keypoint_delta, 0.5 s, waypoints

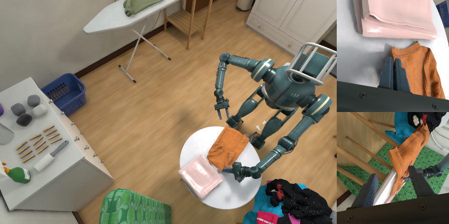R 490 1414 708, 22 40 -89, 70 -70 -14, 56. L 432 1397 283, -70 68 21, -24 -51 83, 3. Base. Camera 2134, 2 88 47, 100 -2 0

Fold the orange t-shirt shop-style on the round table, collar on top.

R509493496489505505493509499 L500500500501502498499498506 B500500500
